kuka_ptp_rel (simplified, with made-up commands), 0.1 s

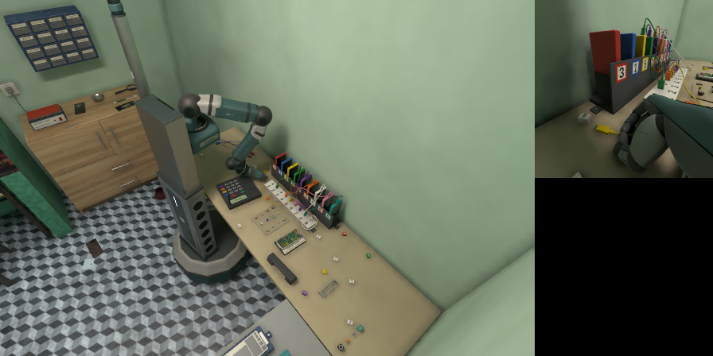R joints 42 96 119 -88 54, 336 -202 -2, 64 8 -77, 13 -99 0, 0, tips 18 39 106, 19 53 107, 6 44 66. Torso joints 806. Base. Camera -541 -1028 1249, 51 46 -73, 68 -73 1

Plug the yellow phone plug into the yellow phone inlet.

PTP_REL {A1 0.01, A2 0.01, A3 0.03, A4 -0.05, A5 0.00}
SET_middle({middle_x 0.0, middle_y -0.7, middle_z 1.2})
